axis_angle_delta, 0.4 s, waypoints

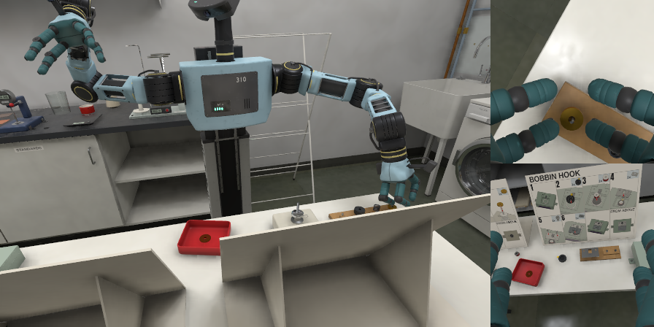R 316 -403 445, 86 1 -51, -7 -99 -14, 112, tips 19 -66 131, 19 66 131, -19 66 131, -19 -66 131. L 562 369 42, 32 17 -93, 45 -89 0, 21, tips 19 18 109, 19 -18 109, -19 -18 109, -19 18 109. Base. Camera 1021 -173 485, -87 20 -46, 25 97 -4

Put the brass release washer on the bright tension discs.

right position: 0.0 0.0 0.0
left position: -0.1 -0.1 -1.4; thumb: 0.0 0.0 0.0; index: 0.0 0.1 0.0; middle: 0.0 0.0 0.0; ring: 0.0 0.0 0.0
base: 0.0 0.0 0.0
